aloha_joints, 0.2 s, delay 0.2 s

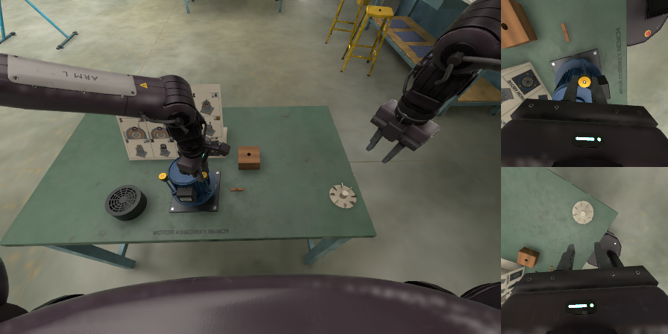R joints 144 59 -143 110 -79 22 9, 439 -348 1080, 0 0 -100, -85 -53 0, 38. L joints 114 28 -128 105 -59 13 -126, 465 134 959, 0 0 -100, -94 34 0, 24. Torso joints 780. Base. Camera 128 -4 1480, 57 -2 -82, -3 -100 0
[1.985, 0.488, -2.236, 1.838, -1.031, 0.232, -2.202, 0.21, 2.521, 1.036, -2.492, 1.918, -1.378, 0.382, 0.154, 0.34, 0.780, 0.000, 0.000, 0.000]

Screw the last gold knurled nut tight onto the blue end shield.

[2.043, 0.450, -2.316, 1.851, -0.952, 0.264, -2.795, 0.35, 2.521, 1.036, -2.492, 1.918, -1.377, 0.382, 0.155, 0.34, 0.780, 0.000, 0.000, 0.000]
